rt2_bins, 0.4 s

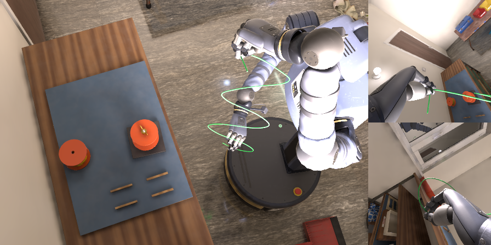R 333 56 829, 47 49 -73, 6 81 58, 0, tips 15 40 125, 24 54 126, 6 51 126, -10 40 66, -21 39 60. L 409 68 1597, 38 -3 -93, -35 92 -18, 0, tips 16 -44 125, 24 -51 126, 7 -48 126, -10 -43 56, -22 -42 51. Base. Camera 620 506 2355, -7 -36 -93, -99 15 1

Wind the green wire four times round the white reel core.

0 128 128 128 128 128 128 255 128 132 127 128 125 127 127 126 127 128 128 128 128 128 128 128 128 128 128 128 128 255 128 128 128 128 128 128 128 128 128 128 128 128 128 128 128 128 128 128
